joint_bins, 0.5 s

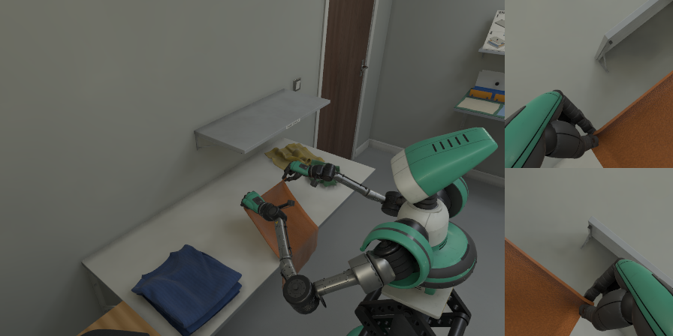R joints 39 24 -25 100 11 -46 24, 676 -137 218, 63 12 -77, 75 16 64, 0, tips 14 39 124, 17 51 126, 7 45 63, -10 43 56, -22 42 51. L joints 58 44 -55 100 10 -40 55, 675 136 220, 62 -14 -77, -75 16 -64, 0, tips 14 -40 125, 16 -53 126, 6 -45 63, -10 -43 56, -22 -41 51. Torso joints 261. Base. Camera -133 1050 1170, 55 -65 -53, -77 -64 -2

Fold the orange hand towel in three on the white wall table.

127 129 129 130 128 127 128 0 128 128 128 128 128 128 128 128 128 128 128 128 128 128 128 128 129 128 130 127 127 129 0 128 128 128 128 128 128 128 128 128 128 128 128 128 128 128 128 192 130 128
